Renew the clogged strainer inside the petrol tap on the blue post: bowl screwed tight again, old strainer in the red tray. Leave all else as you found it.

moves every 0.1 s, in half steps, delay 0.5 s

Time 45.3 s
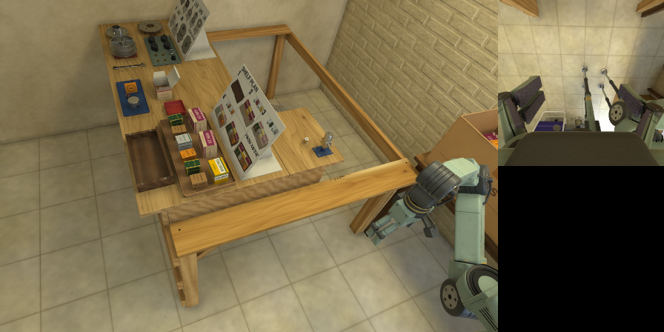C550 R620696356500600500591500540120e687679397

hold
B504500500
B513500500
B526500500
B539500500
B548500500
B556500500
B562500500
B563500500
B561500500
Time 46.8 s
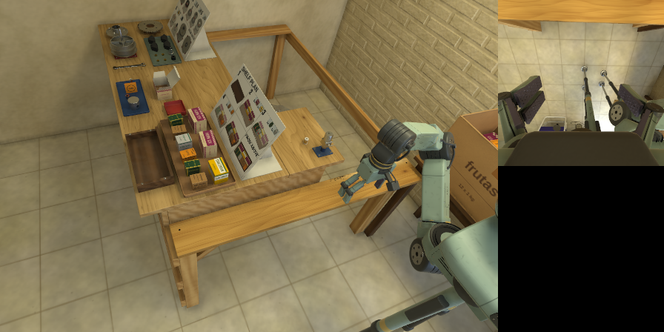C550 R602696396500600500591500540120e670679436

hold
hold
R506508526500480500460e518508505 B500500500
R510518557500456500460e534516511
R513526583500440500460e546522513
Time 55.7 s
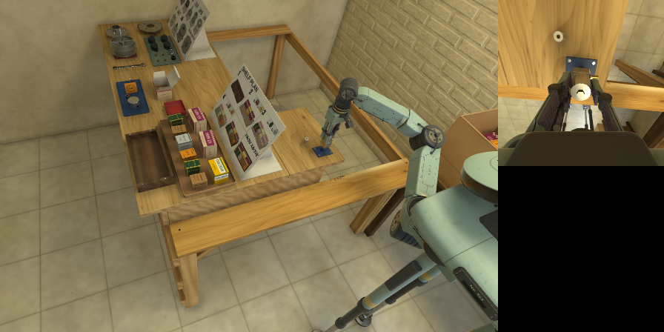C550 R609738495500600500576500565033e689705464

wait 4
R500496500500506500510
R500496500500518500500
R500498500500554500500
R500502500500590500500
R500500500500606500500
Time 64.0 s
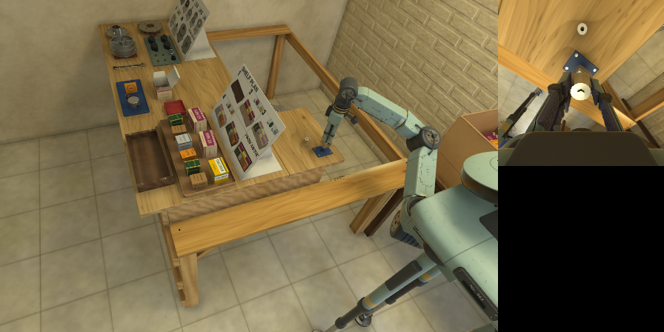C550 R609738495500600500548500588033e688706464

R500498500500608500500
R500498500500610500500
R500500500500610500500
R500500500500612500500
R502500499500610500500
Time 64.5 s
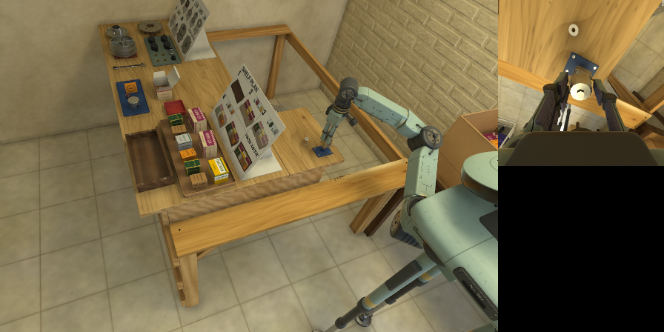C550 R608738495500600500578500563043e689703463

R500500500501610502500e502480490
R500500500501608502500e502492495
R500500500500610500500e500502500
R500500500500610500500e501504502
R500500500500610500500e501504502
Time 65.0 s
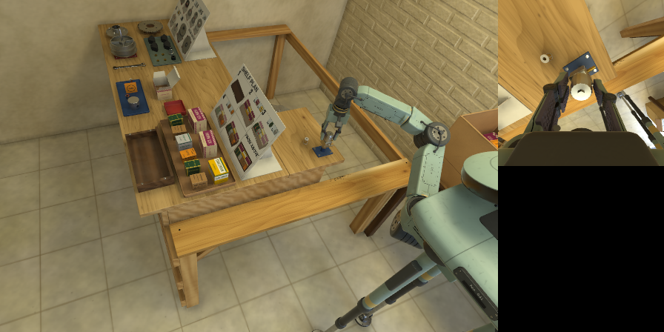C550 R609738495501600500593500464043e690695459

R500500500500610500500e500500500
R500500500500610500500e501494497
R500500500501612502500e500500500
R500500500501610502500e502502499
R500500500498608501500e499506503
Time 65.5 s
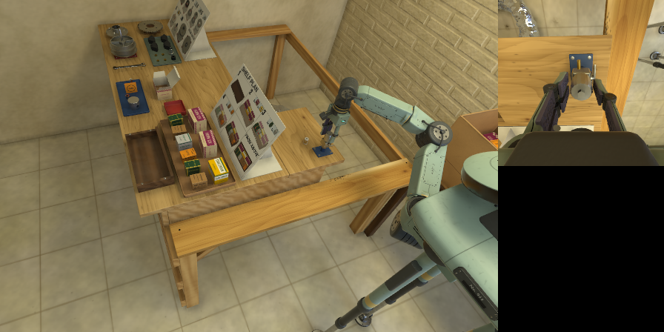C550 R609738495500600500516500401043e690694459

R500498500500608500500
R500500500500610500500e500500500
R500500500500612500500e501502502
R500502500500610500500e500508504
R499500498500608500500
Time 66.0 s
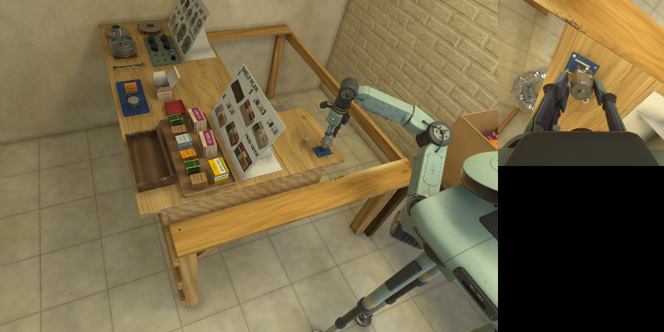C550 R609738495500600500423500437043e690694459

R500500500500610500500e500500500
R500498500500610500500e501502502
R500502500500610500500e499506503
R500500500500610500500e500502500
R500500500500612500500
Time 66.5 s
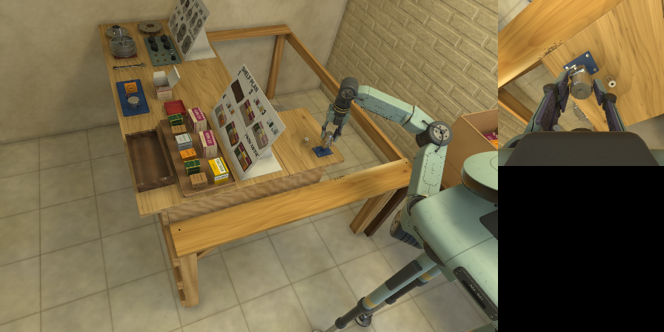C550 R608738495500600500406500534043e690694459

R500500500500602500500
R500500500500564500500
hold
hold
hold
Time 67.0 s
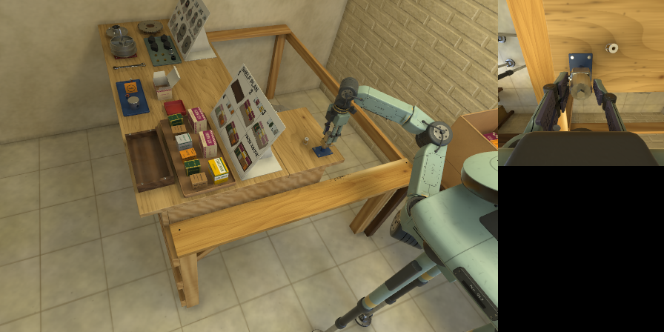C550 R609738495500600500483500598043e690693458

R500498500500494500483
R500500500500482500500
R500500500500446500500
R500500500500410500500
R500500500500392500500e502538519
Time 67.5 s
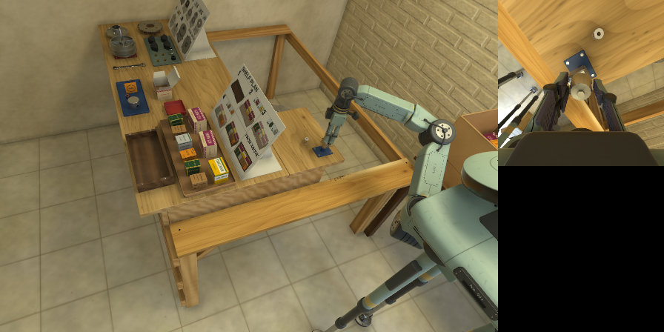C550 R609738495500600500511500599043e689690457

R500500500500392500500
R500500500500392500491
R500500500500388500500
R500500500500390500500
R500500500500390500500
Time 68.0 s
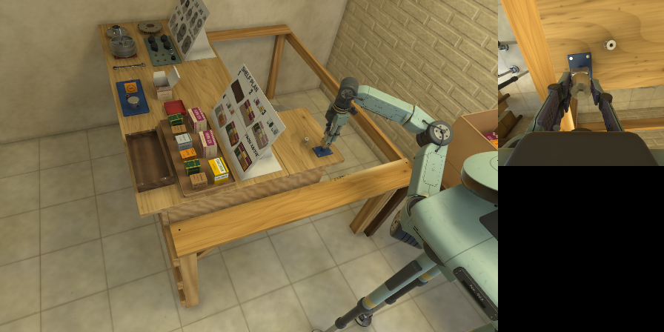C550 R608738495500600500452500588033e690696460

R500500500500388500500e499506503
R500500500500390500500
R501500502500390500500e500500500
R501500502500390500500e501494497
R501500502500392500500
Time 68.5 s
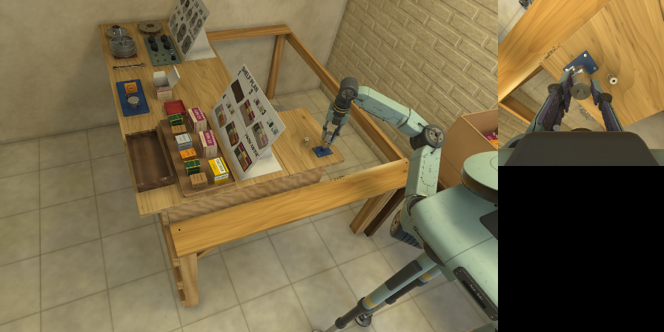C550 R608738495500600500400500504033e689703463

R501500502500390500500e499496498
R501500502500390500500
R501500502502388499500e501504502
R501500502502392499500e503492496
R501500502500390500500
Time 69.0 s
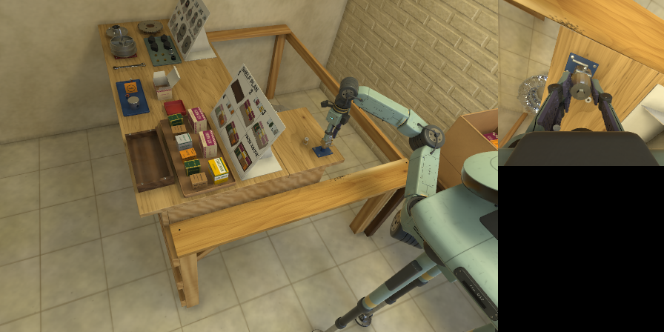C550 R608738495500600500447500416033e689704463

R501500502500390500500e502500499
R501500502500388500500e501492497
R501500502500388500500
R501500502500390500500e501496497
R500500500500390500500
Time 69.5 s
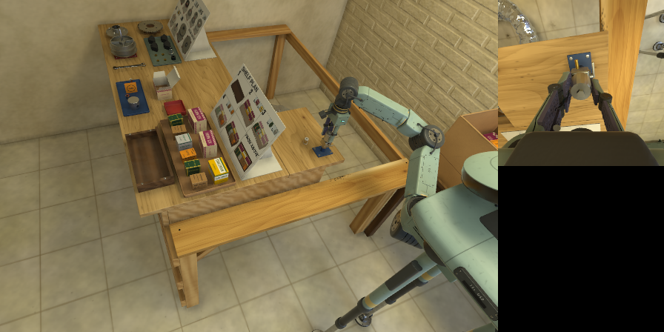C550 R609738495500600500545500411033e689704463

R500500500502390499500e501494497
R500500500500390500500e503492496
R500500500500390500500
R500500500500390500500
R500500500500396500500
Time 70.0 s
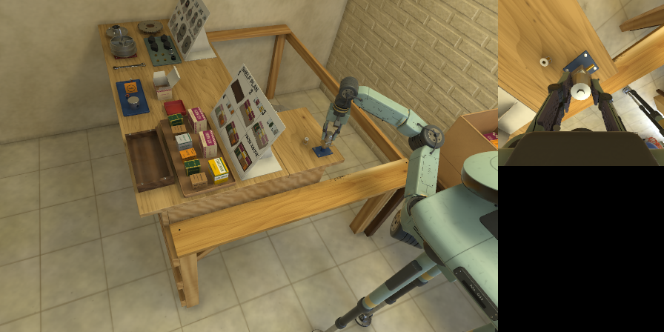C550 R609738495500600500600500495033e689704463

R500500500500436500500
R500500500500476500500
hold
hold
R500500500500506500510
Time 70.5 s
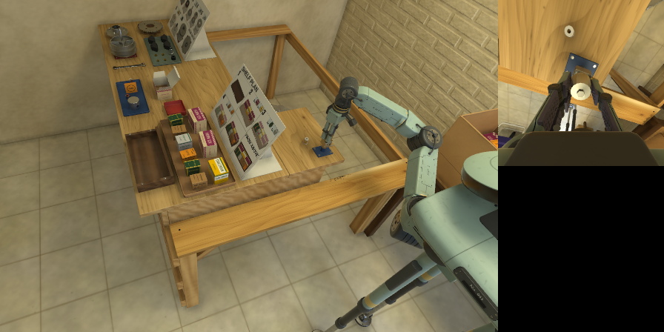C550 R609737495500600500557500582033e688706465

R500500500500518500500
R500500500500554500500
R500500500500592500500
R500500500500608500500e507468486
R500500500501608502500
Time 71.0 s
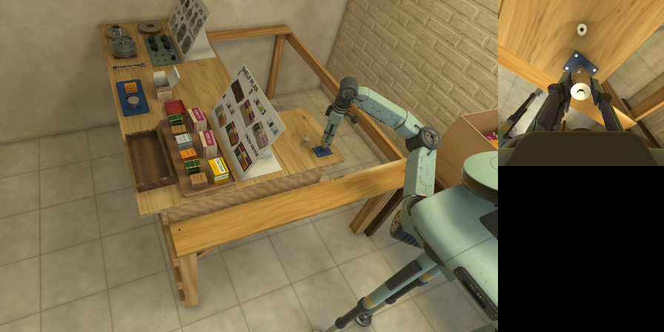C550 R609737495500600500550500587034e688707465

R500498500500608500500
R500500500500608500500
R500500500501608502500
R502500499500610500500
R500498500498610501500e500488496
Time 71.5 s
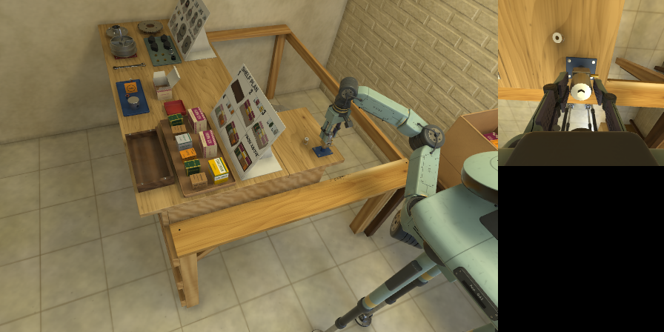C550 R608738495500600500597500525043e689701462

R498500501501612502500
R500500500500610500500e502500499
R502500499500610500500e500504500
R500502500500610500500e501506502
R500500500500608500500e501502502
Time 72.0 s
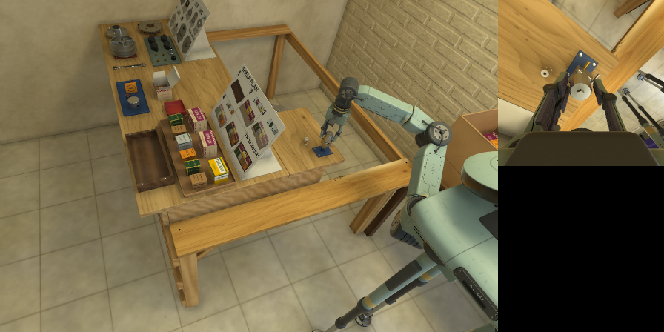C550 R609737495500600500571500429043e690694459

R500498500500610500500e499496498
R500500500500612500500e500500500
R500500500500610500500e500500500
R500500500500612500500e501504502
R500500500500612500500
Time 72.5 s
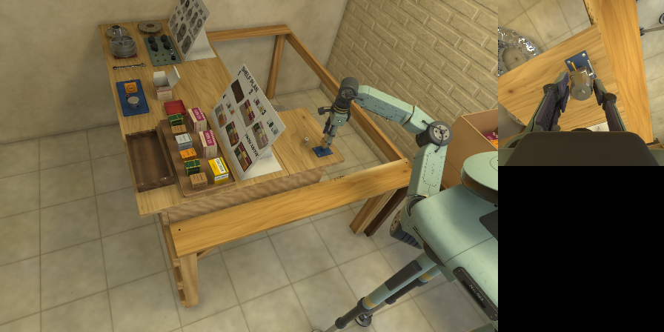C550 R609737495500600500476500403043e690694459

R498500501500610500500e500502500
R500500500500610500500e500502500
R500502500500610500500e502508504
R500498500500610500500
R500500500500608500500e502498499
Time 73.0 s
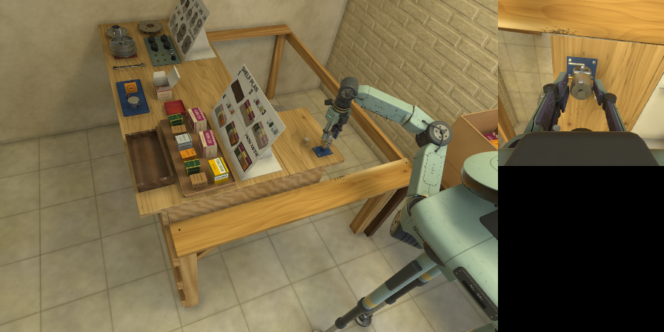C550 R609738495500600500404500473043e690693459

R500500500500612500500e500502500
R500502500500608500500
R500500500500612500500e499478489
R500498500500602500500e502498499
R500500500500566500500
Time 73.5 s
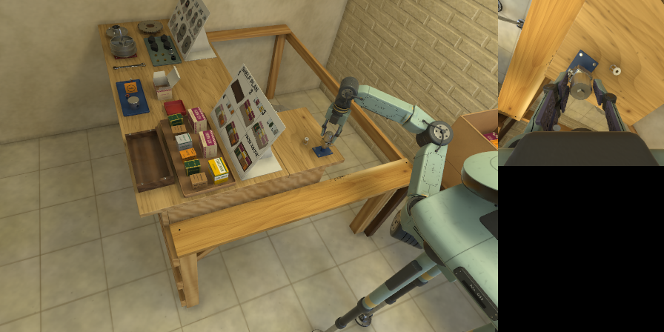C550 R609737495500600500428500570043e690693459

hold
hold
hold
R500500500500494500483
R500500500500482500500
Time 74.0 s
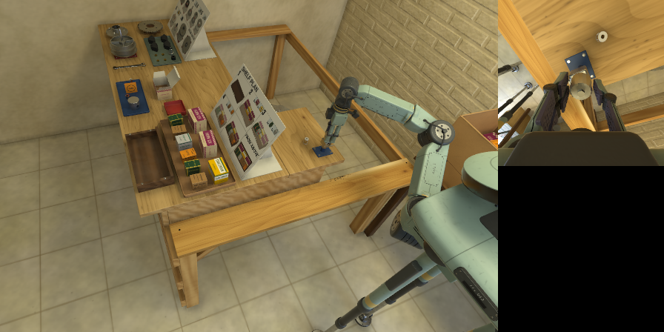C550 R609738495500600500509500600043e690692458

R500500500500446500500
R500500500500410500500
R500500500500392500500e500538518
R500500500500388500500
R500500500500388500492
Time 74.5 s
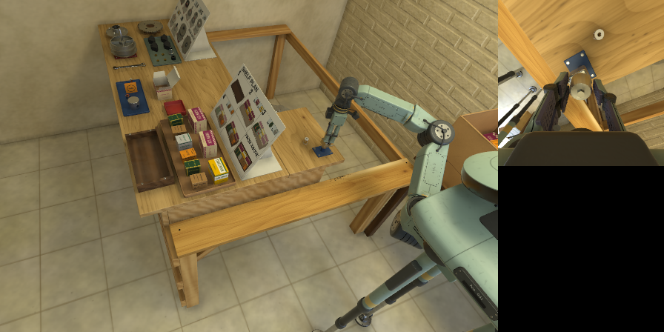C550 R609737495500600500504500600037e690692458

R500500500500390500500
R500500500500390500500
R500500500500388500500e499504503
R500500500500390500500
R500500500500388500500e502498499
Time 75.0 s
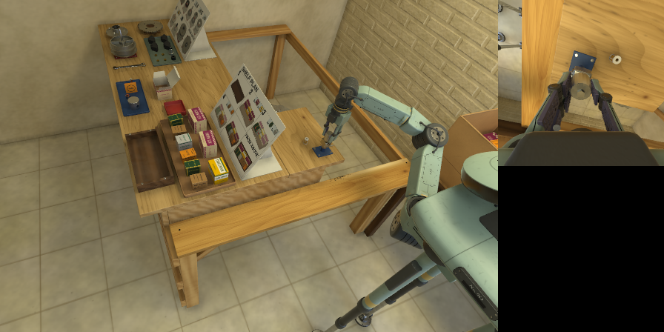C550 R608737495500600500421500561033e689700462

R500500500500388500500e501494497
R500500500500388500500
R501500502500390500500e499496498
R501500502500390500500
R501500502500390500500e499506503
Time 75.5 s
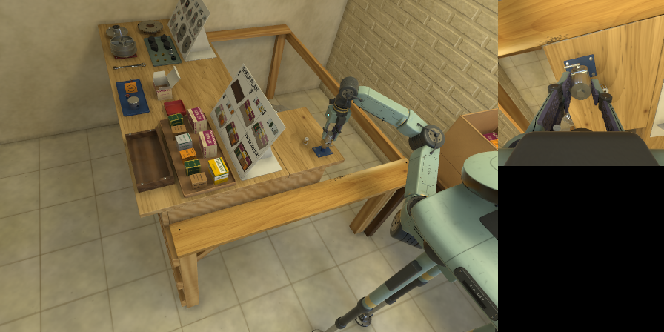C550 R608737495500600500407500463033e689703463

R501500502500390500500e501494497
R501500502500390500500
R501500502500388500500e502500499
R501500502500390500500e501494497
R501500502500392500500
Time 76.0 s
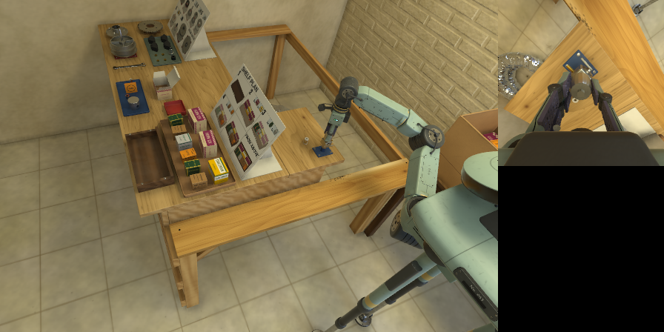C550 R608737495500600500486500401033e689703463

R501500502500388500500e502498499
R501500502500388500500
R501500502500390500500e500502500
R500500500500390500500e502490495
R500500500501390502500
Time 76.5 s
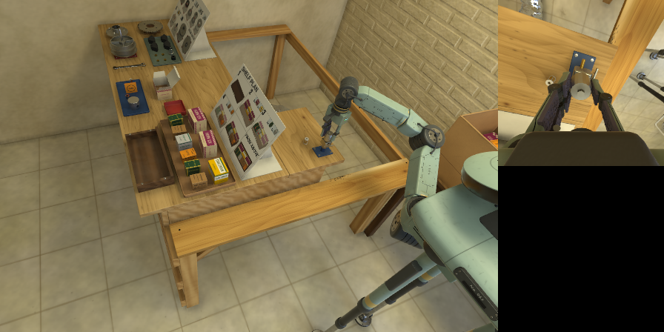C550 R609737495500600500578500438033e689704463

R500500500501392502500
R500500500500392500500e500498500
R500500500500396500500
R500500500500436500500e500500500
R500500500500478500500
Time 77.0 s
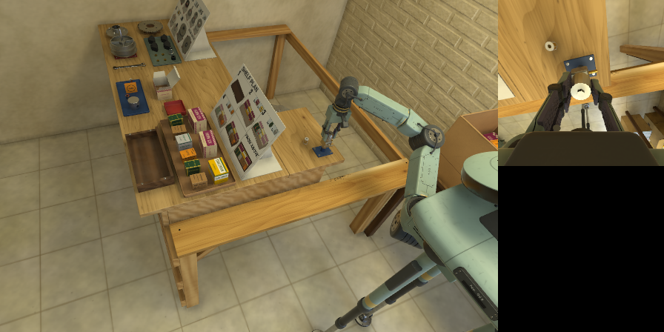C550 R609737495500600500593500537033e689703463

hold
hold
R500500500500506500510
R500500500500518500500
R500500500500554500500
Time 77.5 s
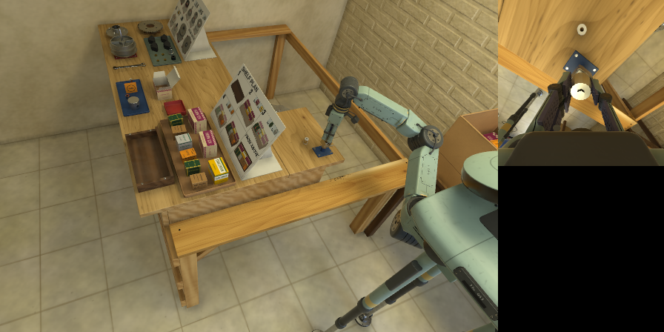C550 R609737495500600500548500588033e689704464

R500500500500590500500
R500500500500604500500
R500500500500608500500
R500498500500608500500
R500498500500608500500e502464481
R500500500501608502500e503478488
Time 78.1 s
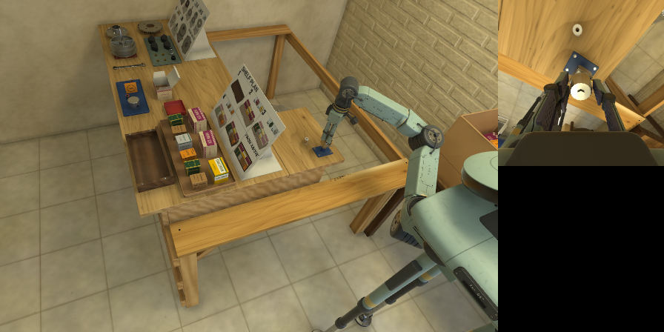C550 R609737495500600500571500571043e689701463

R500500500500610500500e503494496
R500500500500608500500e501496497
R500500500500608500500e500502500
R500500500500608500500e502502499
R500500500500608500500e501504502
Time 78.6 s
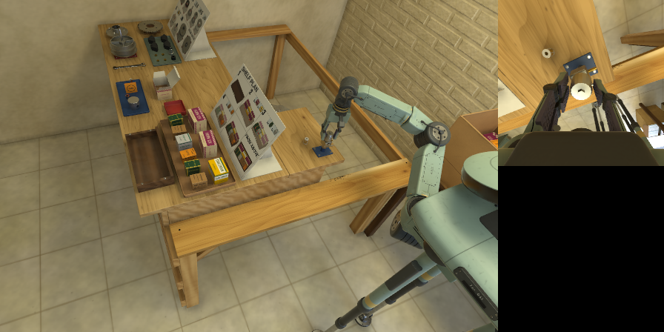C550 R609737495500600500597500476043e690694459

R500500500500608500500
R500500500501608502500e503502501
R500500500500610500500
R500502500500610500500e500508504
R500498500500610500500
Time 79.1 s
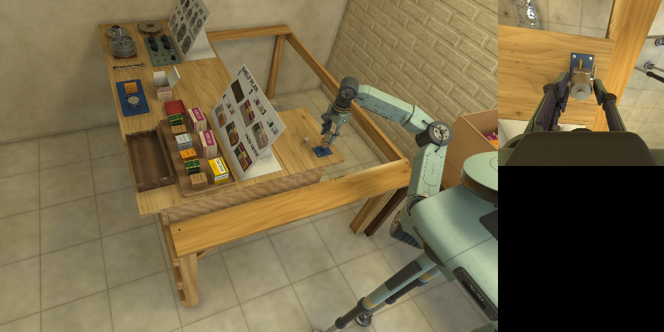C550 R609737495500600500530500405043e689694459

R500500500500608500500e500502500
R500498500500608500500e500502500
R500502500500610500500e501504502
R500500500500610500500e500498500
R500500500500608500500e501496497
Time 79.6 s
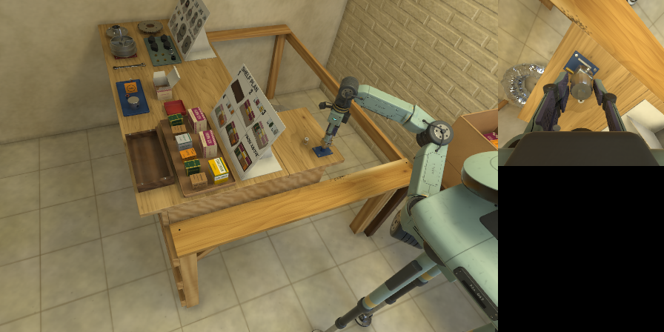C550 R609737495500600500434500425043e690693459

R500500500500606500500e500500500
R500500500500608500500e501504502
R500500500500608500500e501504502
R500500500500608500500e500492496
R500500500500610500500
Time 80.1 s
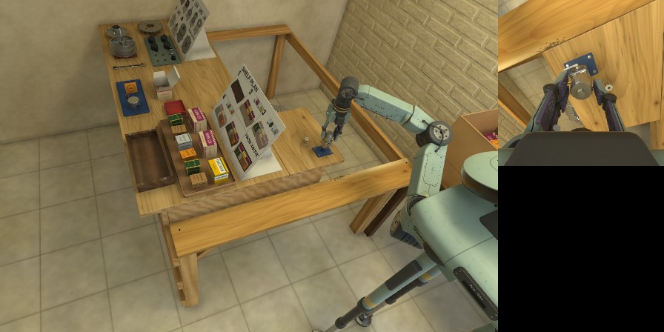C550 R609737495500600500402500519043e690693459

R500500500500602500500
R500500500500562500500
R500500500500520500500
hold
R500500500500500500500
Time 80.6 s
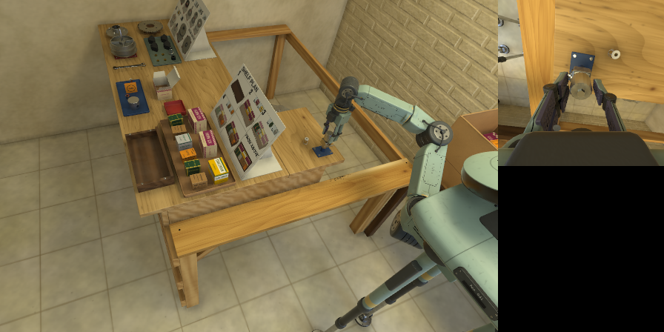C550 R609737495500600500465500594043e689691458

hold
R500500500500498500483
R500500500500494500500
R500500500500482500500
R500500500500446500500
R500500500500412500500e502534519
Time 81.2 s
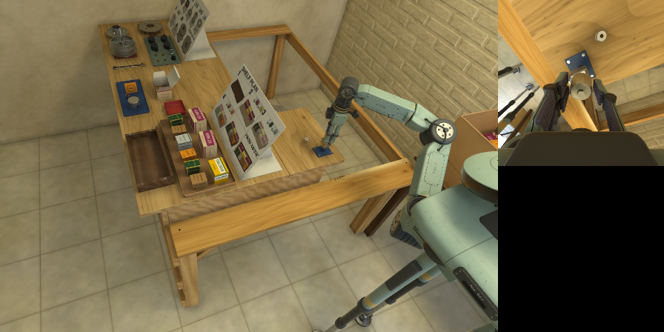C550 R608737495500600500503500600043e689688456

R500498500500394500500
R500498500500392500492
R500498500500390500500
R500498500500392500500
R500498500500394500500
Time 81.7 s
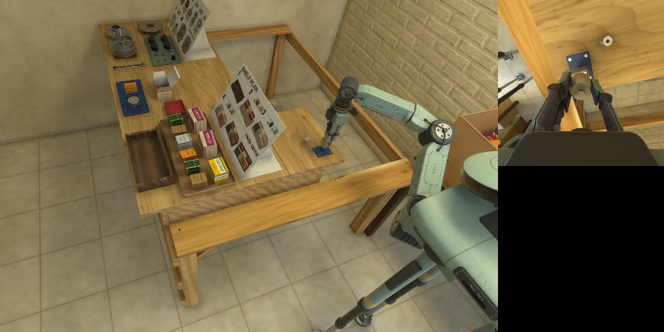C550 R608737495500600500464500593033e690692458

R500498500500392500500
R500498500500390500500e498514505
R500498500500394500500e500502500
R501498502500394500500
R501498502500392500500e499496498
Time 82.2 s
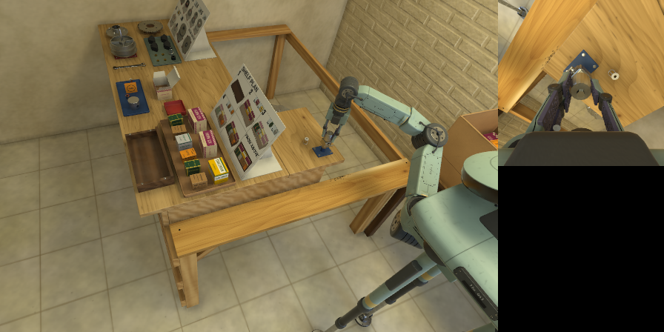C550 R608737495500600500402500519033e689700462

R501496502500390500500
R501496502500392500500e498500501
R501496502500392500500e501492497
R501496502500392500500
R501496502500392500500e500500500
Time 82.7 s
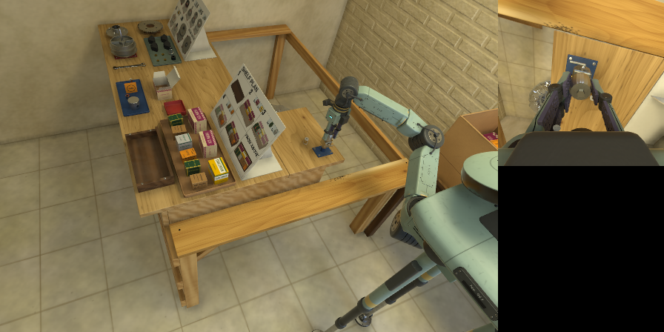C550 R608737495500600500433500426033e689703463

R501496502500392500500e501494497
R501496502500390500500
R501496502500390500500e501494497
R501496502500394500500
R501494502500392500500e498500501
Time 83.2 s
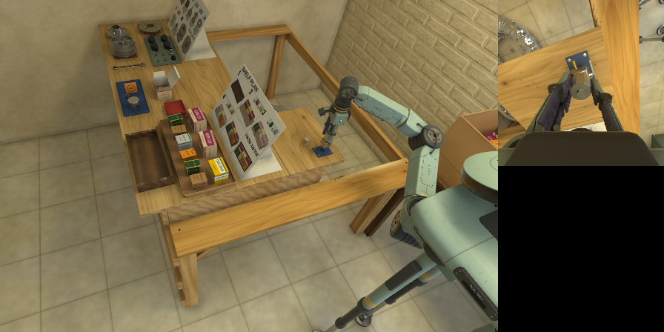C550 R609737495500600500528500404033e689703463

R500494500500392500500e500490496
R500494500501392502500
R500494500500394500500e499496498
R500498500502390499500e499492498
R500500500502390499500
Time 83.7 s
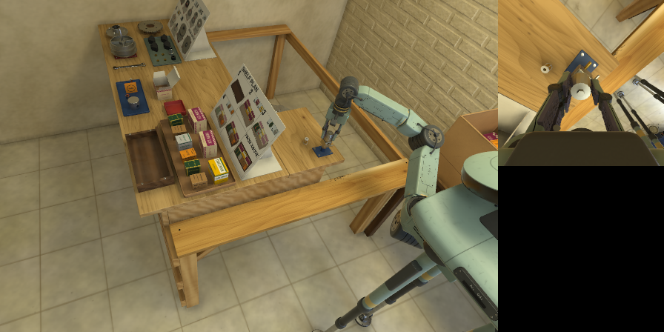C550 R609737495500600500597500474033e689703463

R500500500500398500500
R500500500500438500500
R500500500500478500500
hold
hold
